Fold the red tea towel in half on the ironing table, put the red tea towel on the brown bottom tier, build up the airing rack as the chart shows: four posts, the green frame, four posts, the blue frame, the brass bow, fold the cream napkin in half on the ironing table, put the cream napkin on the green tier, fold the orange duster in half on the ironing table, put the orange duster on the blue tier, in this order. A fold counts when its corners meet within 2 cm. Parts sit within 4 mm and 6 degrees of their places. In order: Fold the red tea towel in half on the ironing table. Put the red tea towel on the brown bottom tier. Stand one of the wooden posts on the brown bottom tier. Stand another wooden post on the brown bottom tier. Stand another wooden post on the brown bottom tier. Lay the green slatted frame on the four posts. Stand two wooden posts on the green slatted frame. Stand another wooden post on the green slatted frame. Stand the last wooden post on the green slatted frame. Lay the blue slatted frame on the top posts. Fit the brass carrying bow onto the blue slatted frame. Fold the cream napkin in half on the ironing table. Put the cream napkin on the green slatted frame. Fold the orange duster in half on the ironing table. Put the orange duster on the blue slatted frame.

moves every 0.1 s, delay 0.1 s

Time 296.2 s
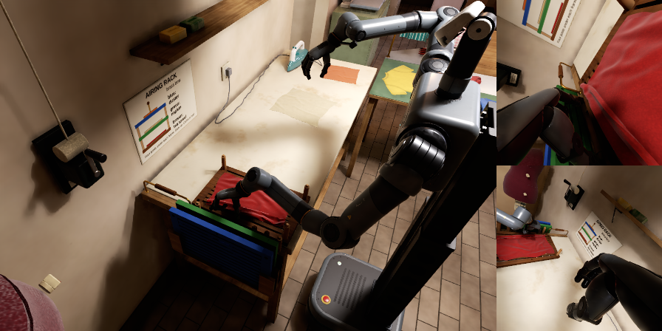C543 R571655551500600500401500490040t517519624i526575625m506575625r485575621e684604554 L475746441479591463592506462071t517513622i529395624m506456575r487460567e566692381

L499508497
L499507497e498498498
L499505497
L499503498
hold
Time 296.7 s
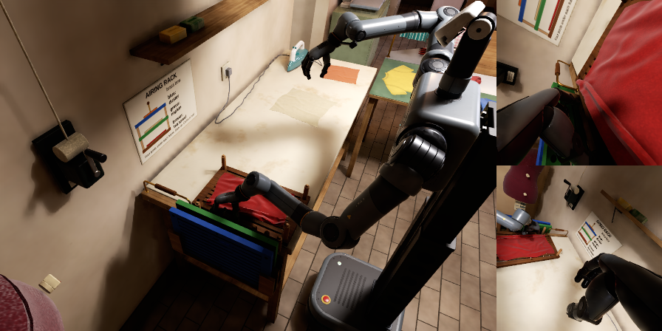C543 R571655551500600500401500490040t517519624i526575625m506575625r485575621e684604554 L475749440479591463592506462071t517513622i529395624m506456575r487460567e566692381

hold
L500500500
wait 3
L500501500
hold
L500501500
L500501499
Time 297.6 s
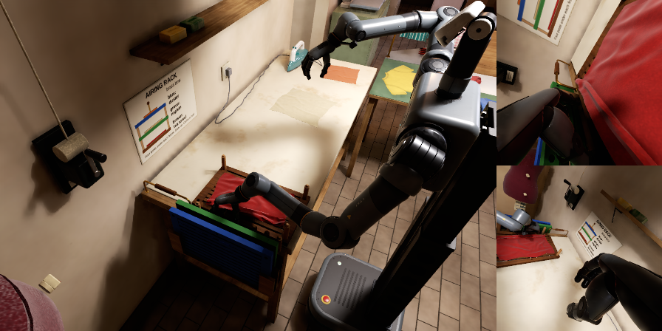C543 R571655551500600500401500490040t517519624i526575625m506575625r485575621e684604554 L475750440479591463592506462071t517513622i529395624m506456575r487460567e566692381

L500502499
hold
L500501500
L499501500
L499502499
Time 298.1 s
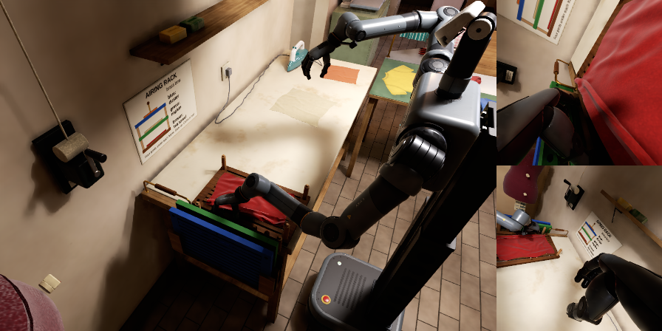C543 R571655551500600500401500490040t517519624i526575625m506575625r485575621e684604554 L475750440479591463592506462071t517513622i529395624m506456575r487460567e566692381

hold
L500501499499500500500
L500501500
L500502500
hold
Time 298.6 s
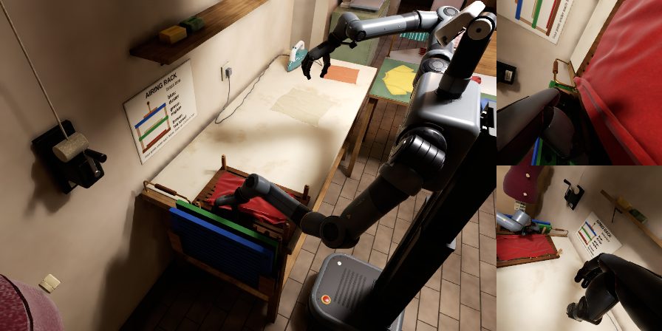C543 R571655551500600500401500490040t517519624i526575625m506575625r485575621e684604554 L474751439479590463592505462071t517513622i529395624m506456575r487460567e566692382

L500501499
L500502499
hold
L500501500
L500501500
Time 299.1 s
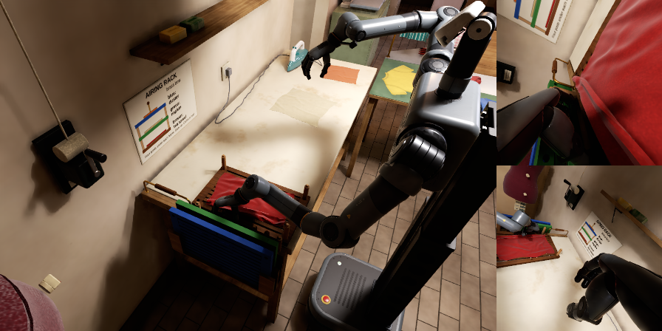C543 R571655551500600500401500490040t517519624i526575625m506575625r485575621e684604554 L474752439479590463592505462071t517513622i529395624m506456575r487460567e566692382

L500501500
hold
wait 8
Lt501499499
hold
hold
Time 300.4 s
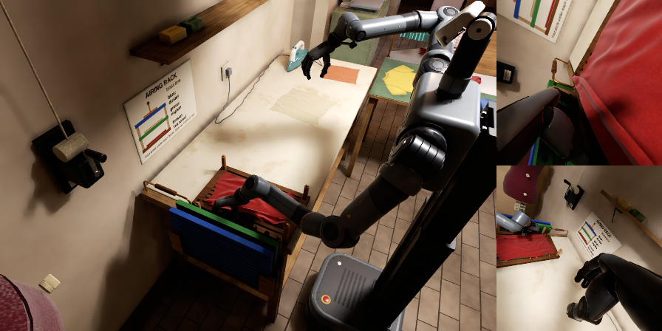C543 R571655551500600500401500490040t517519624i526575625m506575625r485575621e684604554 L474752439479590463592505462070t517511621i529395624m506456575r487460567e566692382

Lt501500500
Lt501499500
Lt501497501
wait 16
Lt501500500
hold
hold
hold
hold
hold
Lt500492503i499506501
Lt500487502i499512501
Lt499490502i498515501
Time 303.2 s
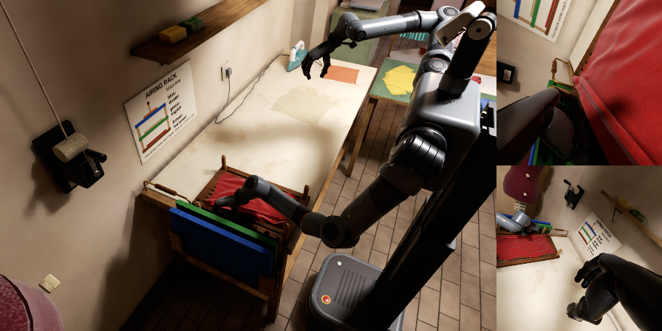C543 R571655551500600500401500490040t517519624i526575625m506575625r485575621e684604554 L474752439479590463592505462061t517505623i529399624m506456575r487460567e566692382

Lt500496500i500503501
Lt501491502i500508503m500500498r500500498
Lt502484502i499512503m500500497r500500497
Lt502484502i499515503
Lm500500497r500500497
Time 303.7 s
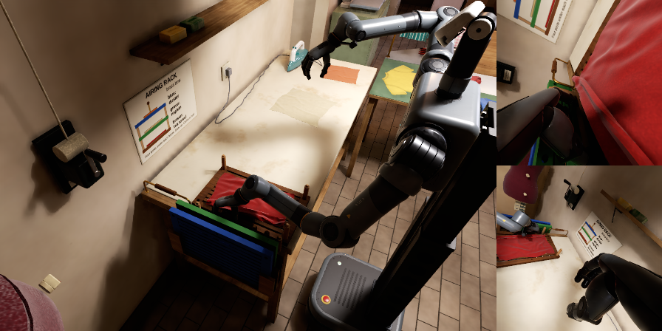C543 R571655551500600500401500490040t517519624i526575625m506575625r485575621e684604554 L474752439479590463592506462059t516503624i528400625m506456572r487460564e566692382

Lm500500497r500500497
Lm500500497
Lm500500497r500500497
hold
Lm500500497r500500497
hold
Lm500500497r500499498
hold
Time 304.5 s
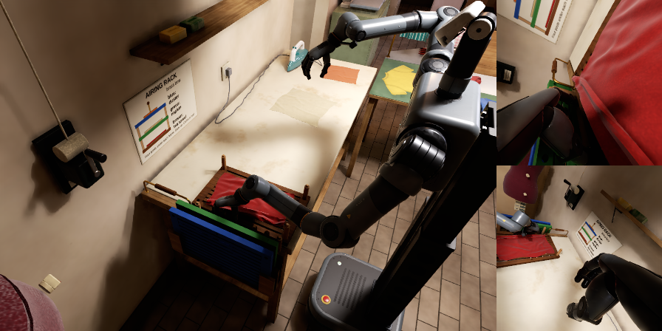C543 R571655551500600500401500490040t517519624i526575625m506575625r485575621e684604554 L474752439479590463592506462059t516503624i528400625m506456565r487459558e566692382

hold
Lm500499498r500499499
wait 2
L500499500
L500498500
L500497501
L501496501
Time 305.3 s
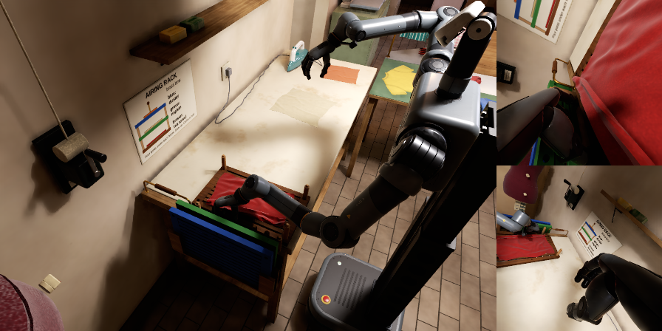C543 R571655551500600500401500490040t517519624i526575625m506575625r485575621e684604554 L474752439479590463592505462060t516503624i528400625m506455563r487458557e566692382

L501496501
L501496500
L500496501
L500496501
L501496502t503485502r500499500
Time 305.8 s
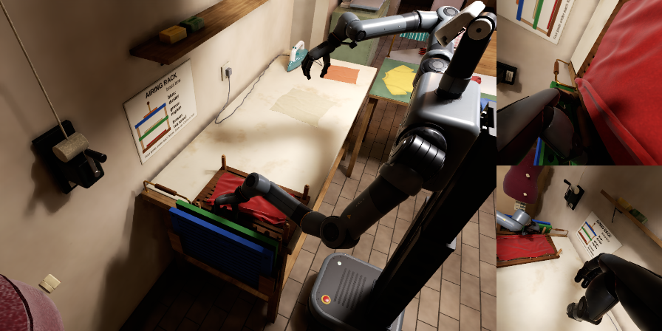C543 R571655551500600500401500490040t517519624i526575625m506575625r485575621e684604554 L474750440479590463592505462060t516503624i528400625m506455563r487458557e566692381

L501497501
hold
hold
hold
L501493502
L502486504
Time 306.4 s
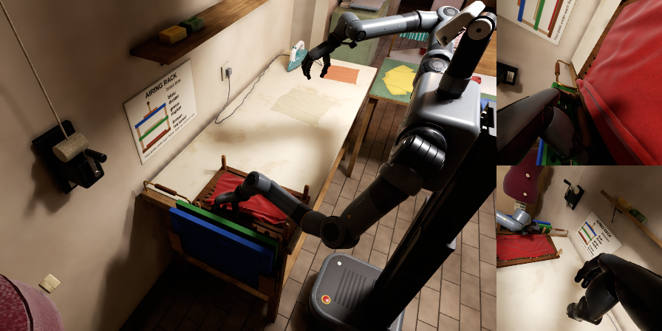C543 R571655551500600500401500490040t517519624i526575625m506575625r485575621e684604554 L475749440479590463592505462060t517504624i528400625m506455563r486457557e566692381

L504481507
L506478510500501500500
L508477513500503500500
L511480515500504500500
L513485517500503500500
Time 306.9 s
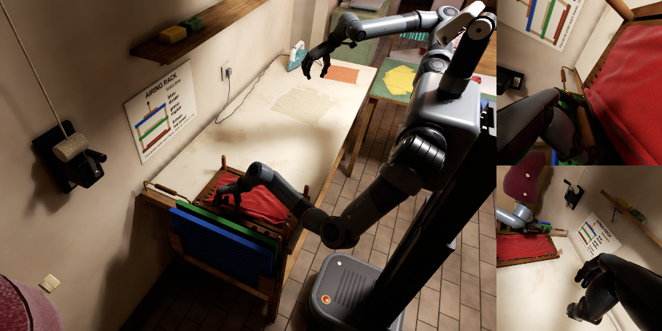C543 R571655551500600500401500490040t517519624i526575625m506575625r485575621e684604554 L477739445478590463591506460060t517504624i528400625m506455563r486457557e565692381

L515489519500504500500
L516494521500505500500e500501503
L517499522500506500500
L516500522500507500500
L517500522500507500500
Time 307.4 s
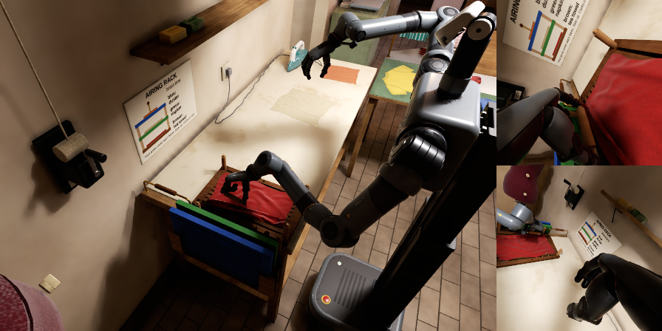C543 R571655551500600500401500490040t517519624i526575625m506575625r485575621e684604554 L486734455475590466588506452060t517504624i528400625m506455563r486457557e566693383

L517500522500506500500
L517500521500506499500
L517500521500507499500
L517500522501507500500
L516500522501506500500
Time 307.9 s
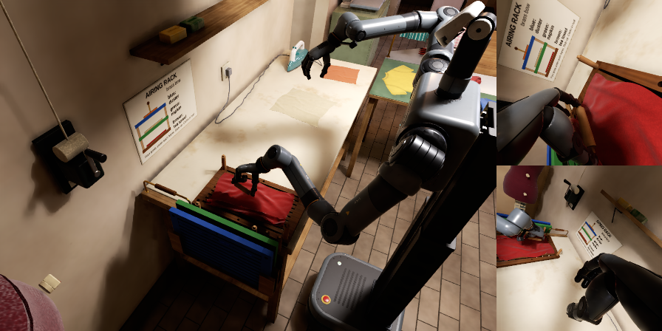C543 R571655551500600500401500490040t517519624i526575625m506575625r485575621e684604554 L496734468471591469580506440060t517504624i528400625m506455563r486457557e568694387

L516500522500506500500
L517500522500506500500e499500508
L517500521500506500500
L517500521500506500500
L517500521500506500500
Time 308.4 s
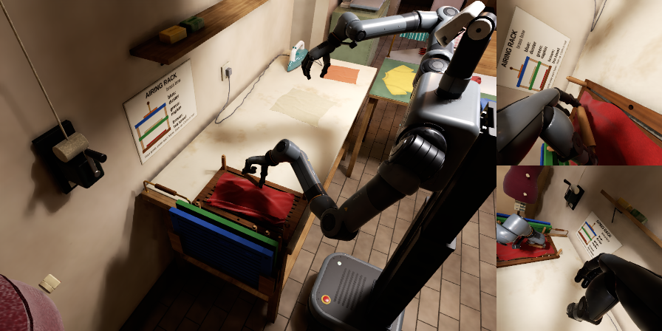C543 R571655551500600500401500490040t517519624i526575625m506575625r485575621e684604554 L504734479467590473573506432060t517504624i528400625m506455563r486457557e568695391

L517500521500506500500
L517500521500506499500t501485501i499515502
L518501522500506499500
L517502521501506500500
L518503520501506500500
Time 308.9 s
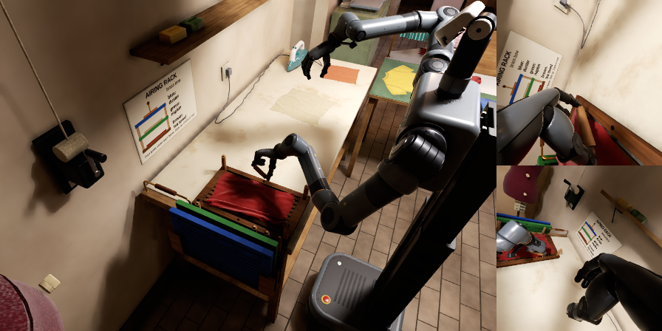C543 R571655551500600500401500490040t517519624i526575625m506575625r485575621e684604554 L515734493465591477564505423059t517503624i528401625m506455563r486457557e570696398

L518504520500506500500
L518504520500506500500
L517505520500506500500e500499510
L517506520500506500500e498498510
L517508520500506500500e495496510
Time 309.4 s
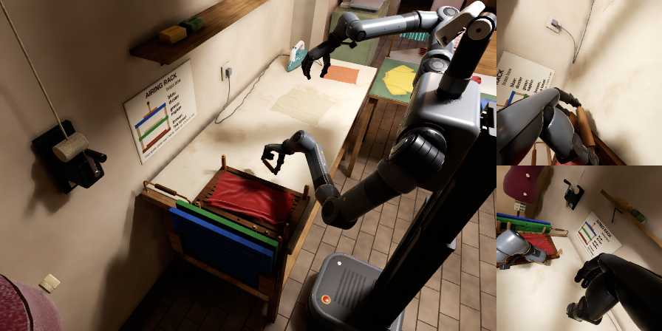C543 R571655551500600500401500490040t517519624i526575625m506575625r485575621e684604554 L524736503462591481556506417060t517504623i528400625m506455563r486457557e571696403

L516509520501506500500e492494510
L515511519501506500500e495495510
L513514518500506499500
L510516516500504499500
L507518512
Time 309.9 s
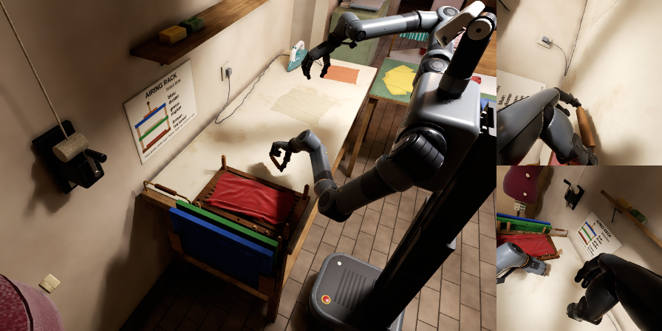C543 R571655551500600500401500490040t517519624i526575625m506575625r485575621e684604554 L533743514460591485546505411060t517504623i528400625m506455563r486457557e569693411

L505518508
L503514505
L502510503
L501505501
hold
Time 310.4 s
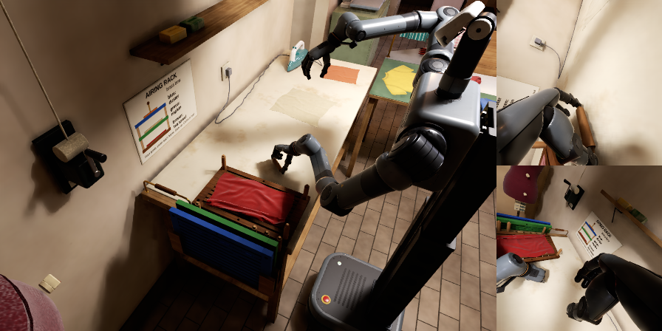C543 R571655551500600500401500490040t517519624i526575625m506575625r485575621e684604554 L535750518460591486545506411060t517504623i528400625m506455563r486457557e572694414

hold
hold
L500501500
hold
L500501500
L500502500
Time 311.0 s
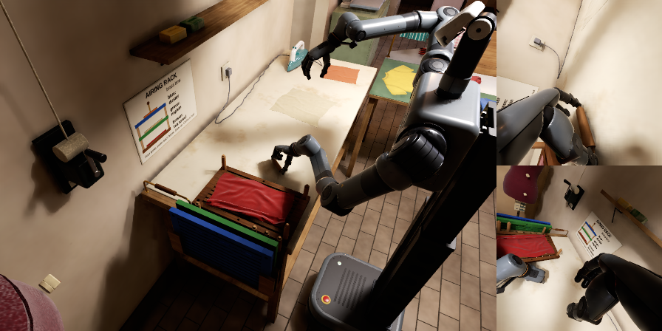C543 R571655551500600500401500490040t517519624i526575625m506575625r485575621e684604554 L535751518460591486545506411060t517504623i528400625m506455563r486457557e572694415

hold
L500501499
L500501499
L500502500500501501500
hold
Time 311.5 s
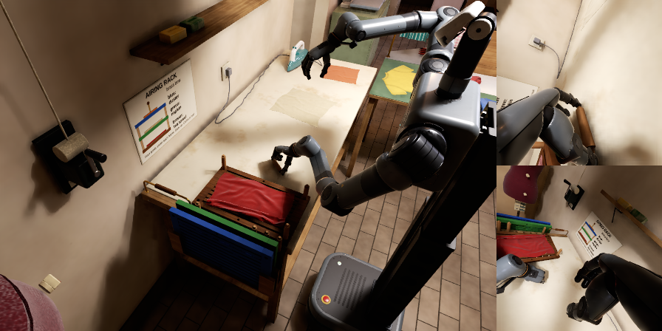C543 R571655551500600500401500490040t517519624i526575625m506575625r485575621e684604554 L535752518460591486545506411060t517504623i528400625m506455563r486457557e572694415

L500501500501500500500
L500500500
L500500499500500500500
hold
L500500500
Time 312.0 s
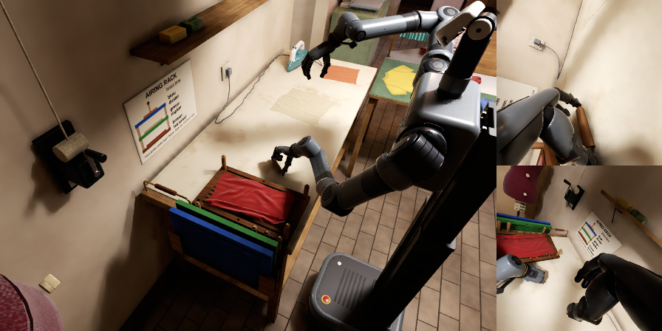C543 R571655551500600500401500490040t517519624i526575625m506575625r485575621e684604554 L535752518460591486544506411060t516504623i528400625m506455563r486457557e572694414

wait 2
Lt501492501i499507501
Lt500501500i500501500
Li500499500
Lt500502500i500499500
Lt500501500i500498500
Lt500502500i500498500
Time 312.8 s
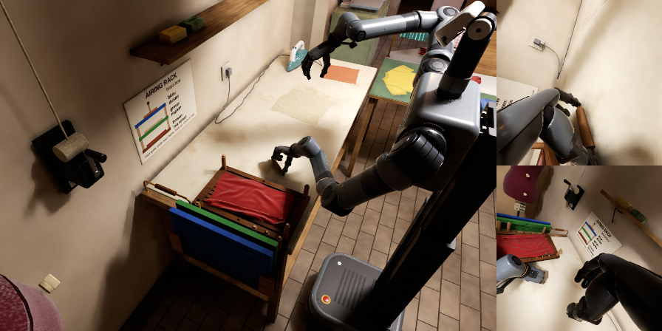C543 R571655551500600500401500490040t517519624i526575625m506575625r485575621e684604554 L535752518460591486544506411064t516507623i529398624m506455563r486457557e572694414

Lt501507498i501496499m500501504r500501504
Lt501506499m500500506r500501505
Li500499500m500499507r500501505
Lm500500506r500501505
Lm500500505r500501504
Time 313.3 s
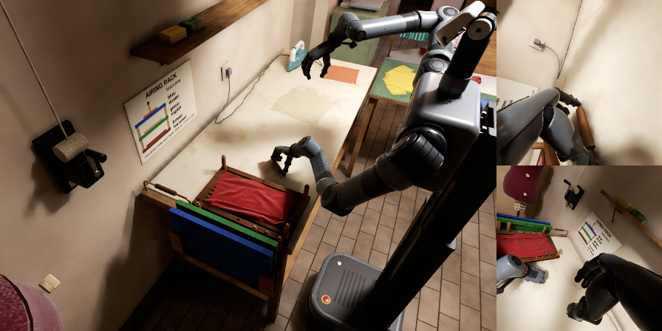C543 R571655551500600500401500490040t517519624i526575625m506575625r485575621e684604554 L535752518460591486544506411072t517513622i529395624m506455569r487458562e572694414

Lm500501504r500501504
hold
hold
Lm500500501
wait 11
L500493500
L500486500
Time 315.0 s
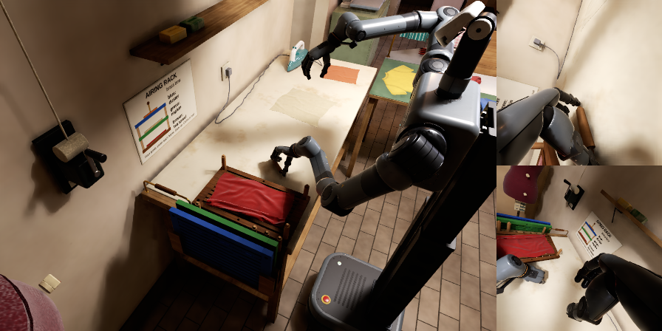C543 R571655551500600500401500490040t517519624i526575625m506575625r485575621e684604554 L535752518460591486544506411072t517513622i529395624m506456575r487459566e572694414

L500480499500499499500
L499475499501499497500
L496473498502498495500
L493474495503496493500e488495493
L490475493503496492500e486495491
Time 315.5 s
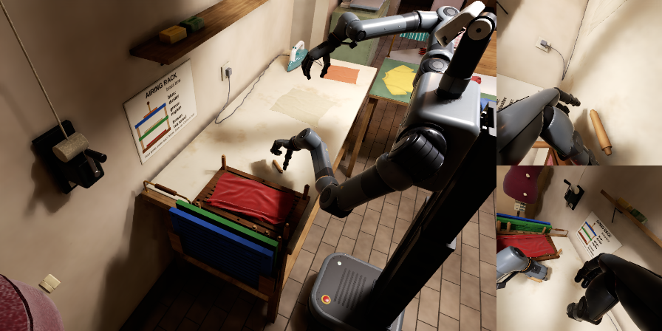C543 R571655551500600500401500490040t517519624i526575625m506575625r485575621e684604554 L535741518464592487546506412072t517513622i529395624m506456575r487459566e570694412

L489476492503497492500e491497492
L488480491503497493500e494498493
L489484491502497494500e495498493
L491488493502497496500e496498495
L494491496501498497500
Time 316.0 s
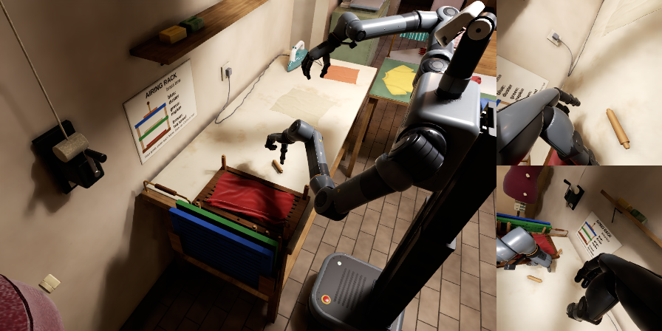C543 R571655551500600500401500490040t517519624i526575625m506575625r485575621e684604554 L529730513478597491552504415072t517513622i529395624m506456575r487459566e565692408

L497496498
hold
hold
Lm500500501
Lm500499511
Lm500490531
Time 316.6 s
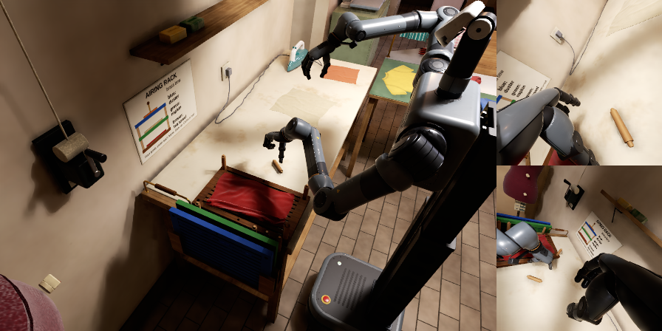C543 R571655551500600500401500490040t517519624i526575625m506575625r485575621e684604554 L528727512481598491554503416071t517513622i529395624m506456576r487459566e564691407

Li500499500m500462546
Lm500440537
Lm500455519
Lm500473502
Lm500488499
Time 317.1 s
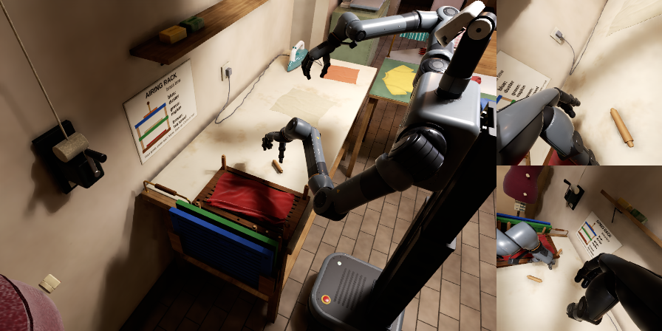C543 R571655551500600500401500490040t517519624i526575625m506575625r485575621e684604554 L528727512481598491554503416096t517513622i529395624m506405625r487459566e564691407

hold
L497499497501500500500t500495502i499506501m500508500
L492497493501499499500t500489502i499511501m500512500
L487496489501498498500t500489501i499511500m500512500
L483494486501497498500t500488501i499508499m500511500
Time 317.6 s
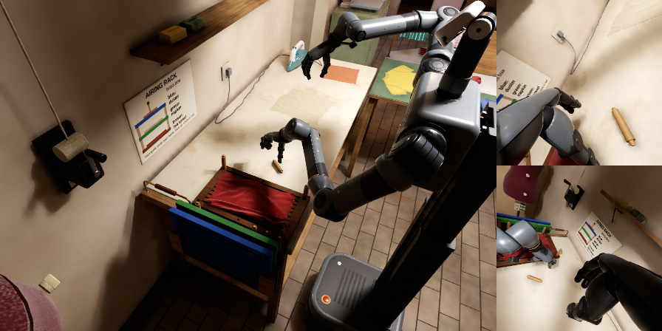C543 R571655551500600500401500490040t517519624i526575625m506575625r485575621e684604554 L525726510482598492555503416087t517507623i528404626m506404625r487459566e563691405

L480493483501497498500t500492500i499507499m500512500
L480494483501497498500i499511500m500512500
L479494483501497498500t500497498i499511500m500512500
L480494483501497498500t500492499i499511500m500512500
L480495482501497498500t500488500i499512500m500512500
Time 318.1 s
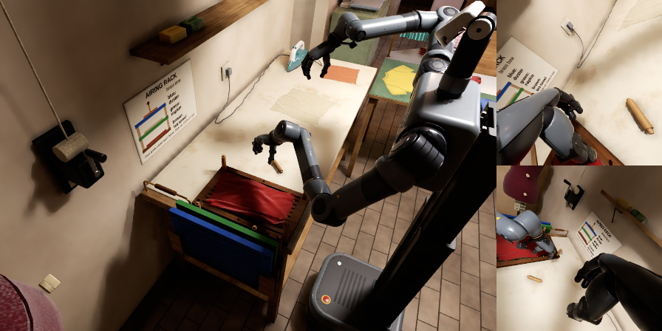C543 R571655551500600500401500490040t517519624i526575625m506575625r485575621e684604554 L516723503485599493559503419062t517496624i527418625m506420625r487459566e561690400

L479496482501497498500t500488500i499512500m500511500
L479496483501497498500t500488500i499508500m500505500
L480496483501497498500t500489500i499506500m500504500
L479496483501496498500t500490500
L479496483501496498500t500499499i500504499m500503499
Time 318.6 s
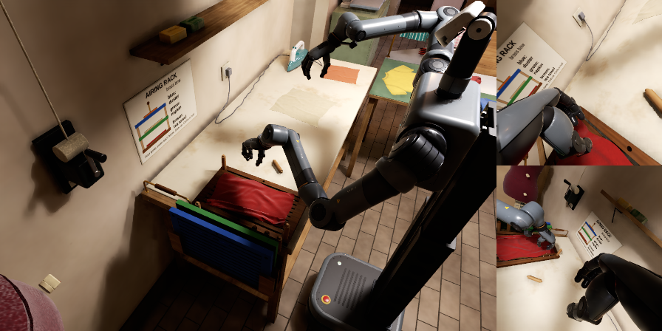C543 R571655551500600500401500490040t517519624i526575625m506575625r485575621e684604554 L504721493490599494564502423031t517480624i525432625m506433625r487459566e559689395

L479497483501497498500t501491498i499507498m500506498r500500498
L479498482501497498500t500497500i500501500m500499500r500500501
L479498482501497498500t500495500i500501500m500501500r500501500
L479499482501497498500t499502501i500496501m500497501r500500501
L479499483501497498500t499500500
